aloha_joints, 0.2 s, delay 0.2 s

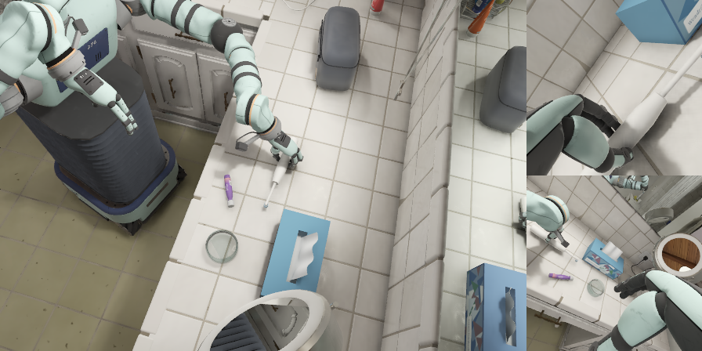R joints 140 74 -68 110 -125 123 -154, 481 -148 307, 0 0 -100, 100 0 0, 81, tips 13 -10 103, 18 89 104, 3 90 105. L joints 99 34 -58 61 76 -100 89, 746 112 29, -2 7 -100, -97 -24 0, 22, tips 13 -23 104, 18 -58 105, 3 -59 105. Torso joints 104. Camera 968 -386 970, -23 40 -89, 82 57 4
[1.734, 0.590, -1.013, 1.065, 1.327, -1.744, 1.553, 0.28, 0.013, -0.023, 0.104, 0.018, -0.058, 0.105, 0.003, -0.059, 0.105, 2.451, 1.294, -1.186, 1.926, -2.173, 2.140, -2.684, 1.00, 0.013, -0.010, 0.103, 0.018, 0.089, 0.104, 0.003, 0.090, 0.105, 0.104]

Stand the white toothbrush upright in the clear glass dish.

[1.743, 0.652, -0.953, 1.179, 1.330, -1.714, 1.590, 0.09, 0.014, -0.040, 0.099, 0.017, -0.046, 0.102, 0.004, -0.054, 0.103, 2.451, 1.295, -1.186, 1.927, -2.173, 2.140, -2.684, 1.00, 0.013, -0.010, 0.103, 0.018, 0.089, 0.104, 0.003, 0.090, 0.105, 0.104]
